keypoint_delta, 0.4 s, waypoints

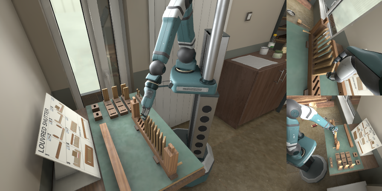R -11 482 580, -19 98 6, -35 -1 -94, 19, tips 15 22 124, 15 69 125, 7 45 63. Base. Camera 649, -3 53 85, 100 5 0

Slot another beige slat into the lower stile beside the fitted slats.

R501504499499500506497500497t500497500i500504500m500500500 B500500500
